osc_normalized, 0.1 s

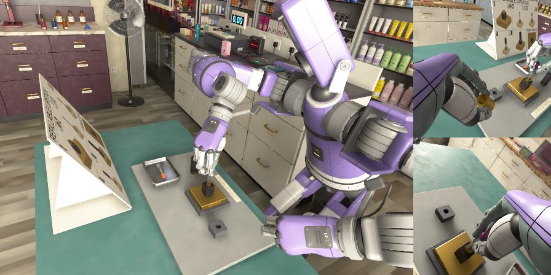R 495 13 122, 2 6 -100, 86 51 5, 4, tips 15 37 124, 24 56 126, 6 56 125, -10 41 61. L 466 246 143, -24 -66 -71, -94 33 0, 12, tips 14 -33 124, 23 -62 125, 6 -58 124, -10 -43 56. Base. Camera 802 490 566, -44 -73 -52, -88 47 8

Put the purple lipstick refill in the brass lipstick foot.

[0.000, 0.000, -0.004, 0.000, 0.000, 0.000, 1.00, 0.001, -0.016, 0.006, 0.000, 0.000, 0.000, 0.000, 0.000, 0.000, 0.000, 0.003, -0.009, 0.000, 0.000, 0.000, 0.000, 0.000, 0.000, 1.00, 0.000, 0.000, 0.000, 0.000, 0.000, 0.000, 0.000, 0.000, 0.000, 0.000, 0.000, 0.000, 0.000, 0.000, 0.000]
